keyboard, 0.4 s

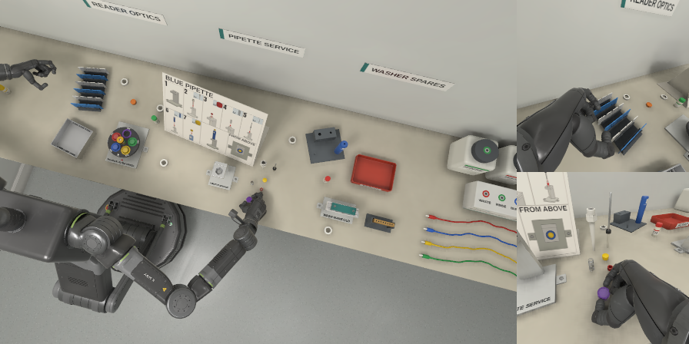R -35 1355 137, -35 82 46, 79 0 61, 16, tips 17 24 106, 17 66 108, 6 43 74, -10 40 66, -21 40 59. L -830 1214 604, 61 74 -29, -42 0 -91, 28, tips 16 -17 106, 16 -77 108, 6 -44 74, -10 -40 66, -21 -40 59. Base. Camera 1357, 0 98 18, 100 0 0

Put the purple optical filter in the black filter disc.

R> f1 x7 thumb 0 3 -1 index 0 -2 -1
